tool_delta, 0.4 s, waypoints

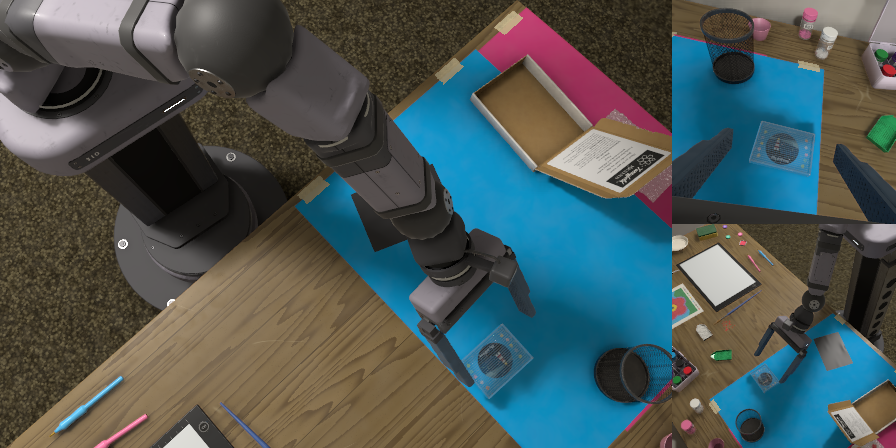R 216 886 64, 45 75 -49, -70 -4 -71, 121. Camera 961, -1 97 25, 100 1 0

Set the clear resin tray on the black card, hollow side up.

R502497537498509510500
